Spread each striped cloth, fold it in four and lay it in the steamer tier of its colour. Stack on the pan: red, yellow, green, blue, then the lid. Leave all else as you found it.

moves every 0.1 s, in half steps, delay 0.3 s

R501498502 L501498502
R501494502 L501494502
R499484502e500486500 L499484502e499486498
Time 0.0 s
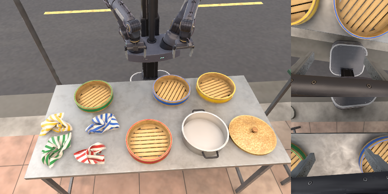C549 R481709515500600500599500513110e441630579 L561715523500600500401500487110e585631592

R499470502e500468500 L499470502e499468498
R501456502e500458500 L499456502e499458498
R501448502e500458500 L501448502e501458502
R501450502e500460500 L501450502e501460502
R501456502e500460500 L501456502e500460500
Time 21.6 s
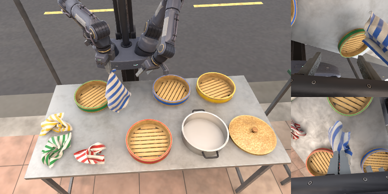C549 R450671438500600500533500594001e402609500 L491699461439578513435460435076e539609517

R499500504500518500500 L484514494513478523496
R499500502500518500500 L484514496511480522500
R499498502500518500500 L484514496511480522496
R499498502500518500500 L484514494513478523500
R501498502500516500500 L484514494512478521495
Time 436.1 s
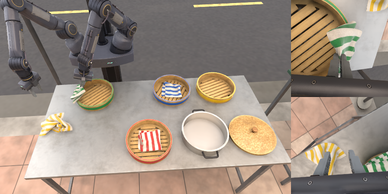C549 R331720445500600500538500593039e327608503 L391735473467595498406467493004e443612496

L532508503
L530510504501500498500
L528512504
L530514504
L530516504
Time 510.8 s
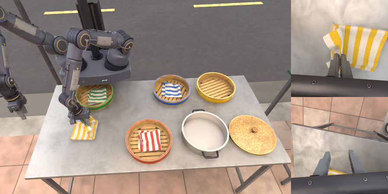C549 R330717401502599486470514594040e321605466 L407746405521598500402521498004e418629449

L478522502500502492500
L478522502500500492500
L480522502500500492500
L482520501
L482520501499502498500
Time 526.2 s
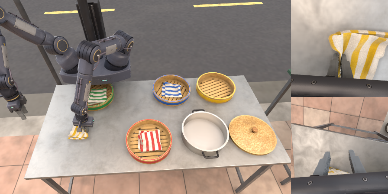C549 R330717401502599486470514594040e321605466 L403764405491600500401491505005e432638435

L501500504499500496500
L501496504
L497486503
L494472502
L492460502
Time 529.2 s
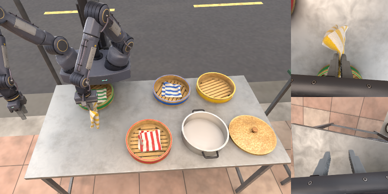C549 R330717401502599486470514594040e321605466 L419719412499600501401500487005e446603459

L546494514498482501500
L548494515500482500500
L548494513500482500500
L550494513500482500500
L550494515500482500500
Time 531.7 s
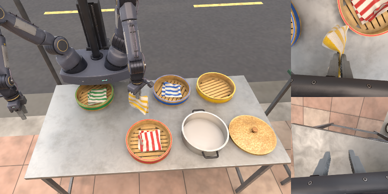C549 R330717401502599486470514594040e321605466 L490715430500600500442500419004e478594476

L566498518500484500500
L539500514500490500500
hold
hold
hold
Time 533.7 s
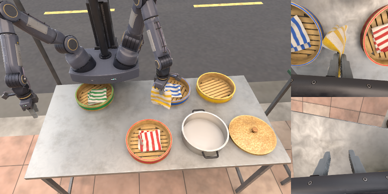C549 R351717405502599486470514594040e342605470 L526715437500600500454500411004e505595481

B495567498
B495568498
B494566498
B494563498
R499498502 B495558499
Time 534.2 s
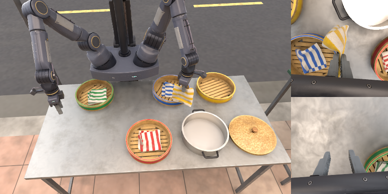C549 R385717411502599486471514595040e377605475 L561715442500600500453500412004e540595486

L498498501 B496553499
B496549499
B496540499
B497531499
B498521499
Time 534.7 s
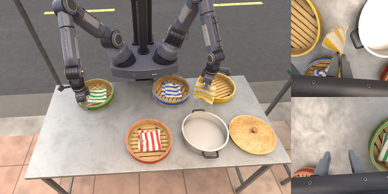C549 R416717416502599486471513595040e408605481 L592715446499600500453500412004e571595490

B499511500
hold
hold
hold
hold
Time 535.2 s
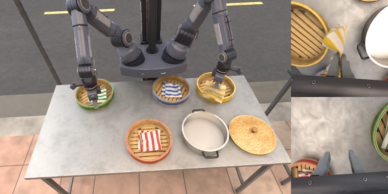C549 R426717418502599486471513595040e418605482 L602715447499600500453500412004e581595491

hold
hold
hold
hold
hold
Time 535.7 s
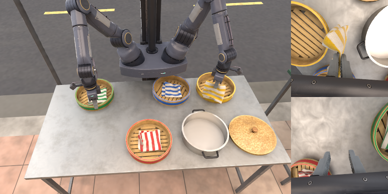C549 R426717418502599486471514595040e418605482 L602715447500600500453500412004e581595491

hold
hold
hold
hold
hold
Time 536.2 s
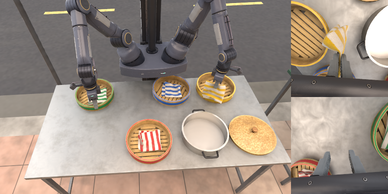C549 R426717418502599486471514595040e418605482 L602715447500600500453500412004e581595491

hold
hold
L501518502498500501500
L499536502496500501500
L499544504495500504500
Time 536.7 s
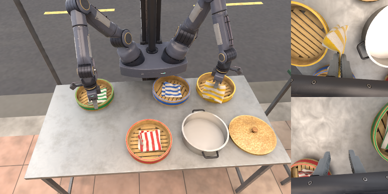C549 R426717418502599486471514595040e418605482 L602715447500600500453500412004e581595491

L500540506495500504500
L500536506494500502500
L500534506494500502500
L498530509495500504500
L500526508495500504500
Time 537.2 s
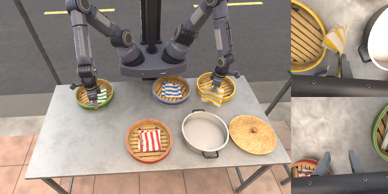C549 R426717418502599486471514595040e418605482 L602724448498600497453496412004e584598485

L501522510494500502500
L500518513494500502500
L502512514494500502500
L505508517495500504500
L509508522495500504500
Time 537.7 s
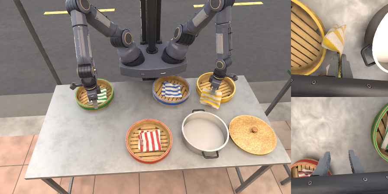C549 R426717418502599486471514595040e418605482 L601733450495599491453490412004e590602482

L514506527495500504500
L517506530494500502500
L518506534496500501500
L519504536497500503500
L519504538495500504500
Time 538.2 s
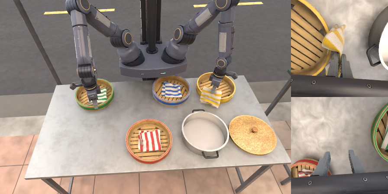C549 R426717418502599486471514595040e418605482 L604735456493599486453484413004e598603488

L519506536495500504500
L520506534494498502500
L517506530496498501500
L515506531497500503500
L516506533
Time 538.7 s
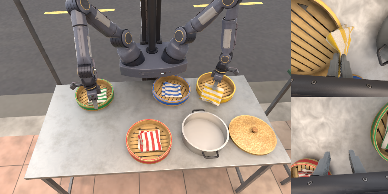C549 R426717418502599486471514595040e418605482 L610737465490598482454479414004e607605498

L516506533496500501500
L515508531496500501500
L516508533496500501500
L515508531497500503500
L515508531497500503500
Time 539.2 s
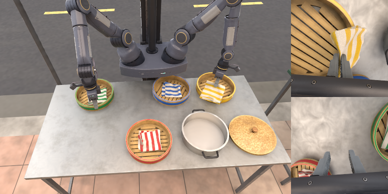C549 R426717418502599486471514595040e418605482 L614739474489597479454476414004e613607506

L514510527
L512512528496500501500
L511512524
L513514523498500501500
L512516521498500501500
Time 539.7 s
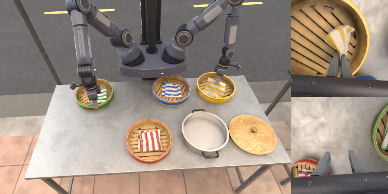C549 R426717418502599486471513595040e418605482 L618742481487596476454472415004e618610514

L511518522
L509520522498500501500
L508522521496500501500
L510522520
L511524522498500501500
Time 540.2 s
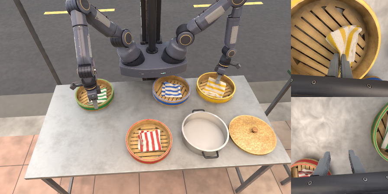C549 R426717418502599486471513595040e418605482 L621747487486596474455471416004e623615520

L511526522
L511528524
L511530524
L511528522
L506516515
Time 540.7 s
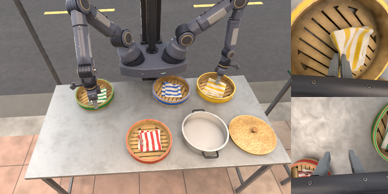C549 R426717418502599486471514595040e418605482 L624754493485595473455469416004e629622526

L502506506
hold
hold
L501498504500500500512
L503498510500500500518
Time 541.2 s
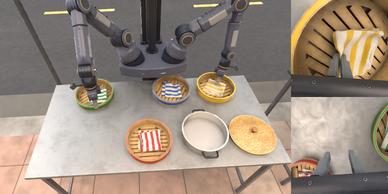C549 R426717418502599486471514595040e418605482 L626758496486595473455469416004e631626529

L506498515
L510498520
L512498528
L513498530
L509490518
L504482507500500500504
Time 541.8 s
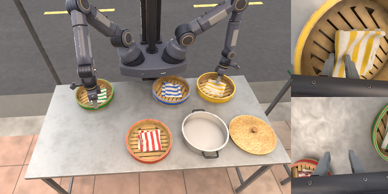C549 R426717418502599486471514595040e418605482 L628758499486595473455469416022e631626532

L499472502
L499466502
L501466502504500499500
L502470501509500495504
L504470501511500495500
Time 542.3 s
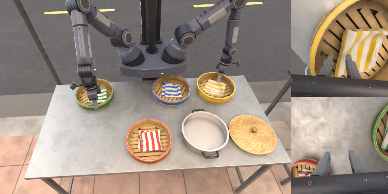C549 R426717418502599486471514595040e418605482 L630754502486595473455469416026e627621532

L504468501509500495500
L506468498509500495500
L508468498511500495504
L510468497511500495500
L511466495511500495500
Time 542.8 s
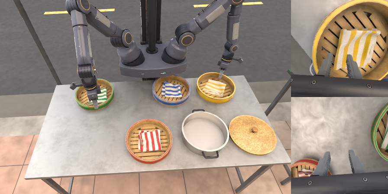C549 R426717418502599486471514595040e418605482 L631745502489597480454478414030e620611523

L510468493511500495500
L512468492510500493504
L512466492508500493500
L512464492509500495500
L514464490511500495500
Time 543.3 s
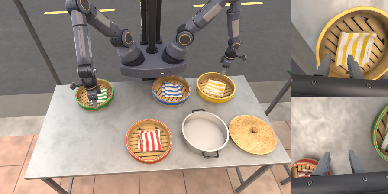C549 R426717418502599486471514595040e418605482 L634736500495599491453489412038e611604515

L516466489511500495500
L511478495
hold
hold
hold
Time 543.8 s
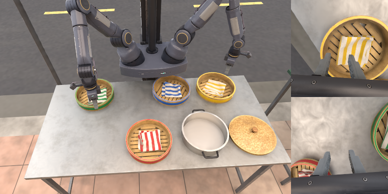C549 R426717418502599486471514595040e418605482 L637727497500600500453500412038e604599513

L498500501
hold
R512506497500494500500
R533516491502486501500
R547524484505480503497
R553528482505476503500
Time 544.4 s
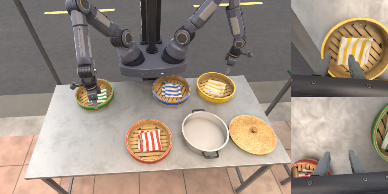C549 R427718417502599487470513594040e418605481 L638727497500600500453500412038e604599513

R553528482502476501500
R551526483502476501500
R551526483502476501500
R551526483502478501500
R553526482505478503497
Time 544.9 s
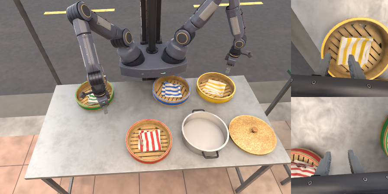C549 R441725412502600491450509586037e421611470 L638727497500600500453500412038e604599513

R551526483505478503500
R551528483502476501500
R549526484502476501500
R551526483504478501497
R549526484504478501500
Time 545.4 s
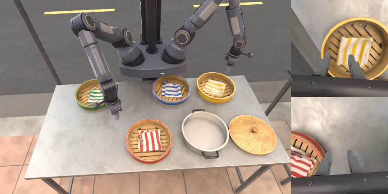C549 R455733407502600495432505573034e426619458 L638727497500600500453500412038e604599513

R549524484502478501500
R551526483503476503500
R540520486502482501500
R517508495500492500500
hold
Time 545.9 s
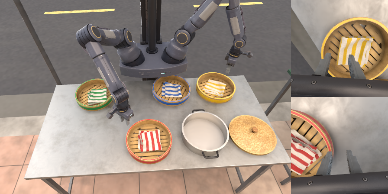C549 R470741402500600500418500557031e434628447 L638727497500600500453500412038e604599513

hold
hold
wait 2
R496500501
R494500502
hold
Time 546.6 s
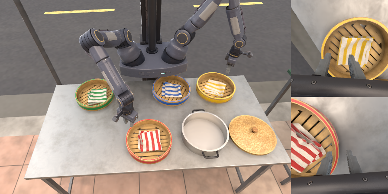C549 R472742401500600500416500554031e435630445 L638727497500600500453500412038e604599513

hold
hold
R506508498500500500497
R512518497
R510524497
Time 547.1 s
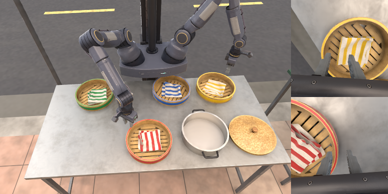C549 R471742401500600500416500554031e435630446 L638727497500600500453500412038e604599513

R506524500
R502526501
R500528500
R498532501
R499534502
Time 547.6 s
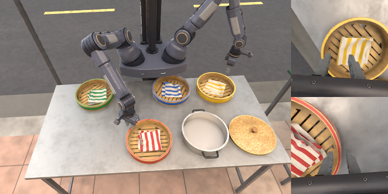C549 R474748400500600500416500554028e437634442 L638727497499600500453500412038e604599513

R501536502
R500534500
R499522502
hold
hold
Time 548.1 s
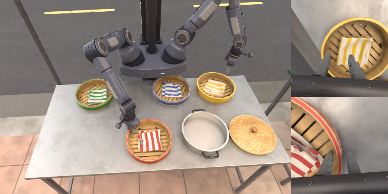C549 R474758400500600500416500554028e439641439 L638727497499600500453500412038e604599513

hold
R498498501500500500472
hold
hold
hold
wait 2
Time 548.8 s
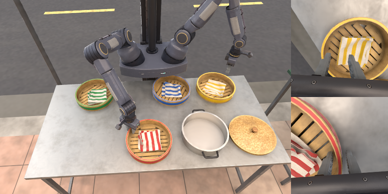C549 R474759400500600500416500554023e439641439 L638727497500600500453500412038e604599513

hold
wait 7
R498490501
R498480501500502500500
R502474501
R502474501
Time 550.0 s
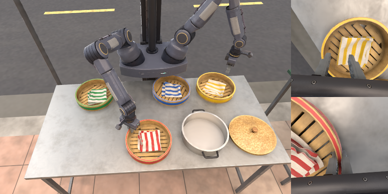C549 R473759400500600500416499554006e439641439 L638727497499600500453500412038e604599513

R500472500
R500474500
R501484502
R501494502497500497500
hold
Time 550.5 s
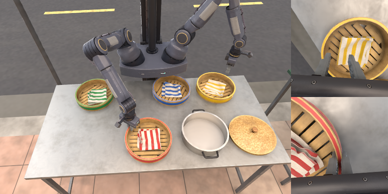C549 R474752400499600501416499554006e438637441 L638727497500600500453500412038e604599513

R498498501
hold
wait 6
R501476502
R502458501
R507452502
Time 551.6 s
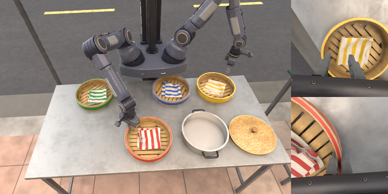C549 R474752400500600500416500554006e438636441 L638727497500600500453500412038e604599513

R509456504
R511460503
R513464502
R518468505
R528470504
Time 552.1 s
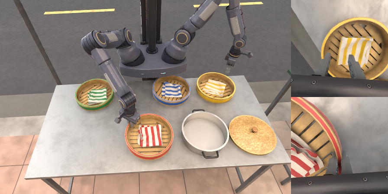C549 R475742400500600500416500554006e438629445 L638727497500600500453500412038e604599513

R537472506
R545474506
R550480508
R550486508
R546492508
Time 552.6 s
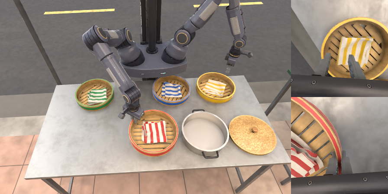C549 R483734401500600500416500554006e442626446 L638727497500600500453500412038e604599513

R548494507499498496500
R548496507
R546498508
R548498509
R546498508
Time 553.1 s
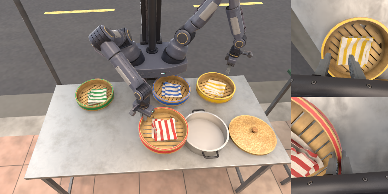C549 R497732403500600500416500554006e450626444 L638727497499600500453500412038e604599513

R548496507
R548496509
R548496509
R548498507
R550498506
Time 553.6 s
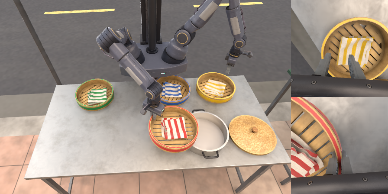C549 R510732405500600500416500554006e459628442 L638727497499600500453500412038e604599513

R550496506
R550496508
R548496509
R548496509
R548498507
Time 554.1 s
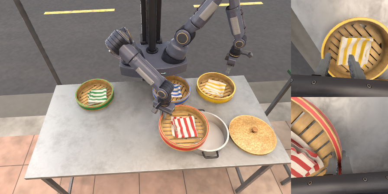C549 R524732407500600500416500554006e469631441 L638727497499600500453500412038e604599513

R548496507
R548496507e543510504
R548496507
R546498509
R543504506
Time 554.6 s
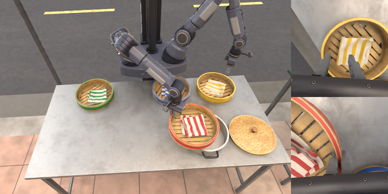C549 R536732408500600500416500554006e477634441 L638727497499600500453500412038e604599513

R543514506
R544522508
R540524507
R524516503
hold
